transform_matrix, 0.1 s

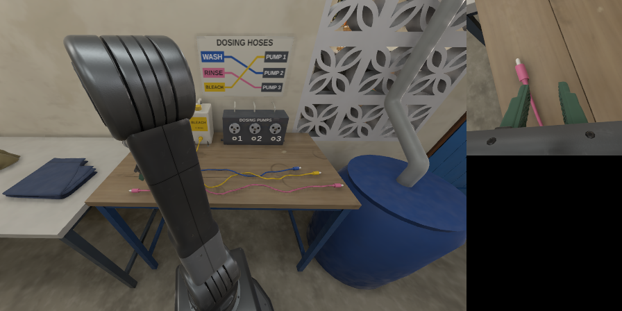R 474 218 85, 29 49 -82, 87 -49 1, 34. Base. Camera -86 -22 553, 77 -20 -61, -26 -97 0
matrix: 0.393 0.874 0.287 0.474 0.722 -0.486 0.492 0.218 0.569 0.014 -0.822 0.085; gripper: 0.034
base: 0.000 0.000 0.000

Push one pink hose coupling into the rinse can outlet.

matrix: 0.274 0.940 0.201 0.460 0.771 -0.340 0.539 0.243 0.575 0.007 -0.818 0.071
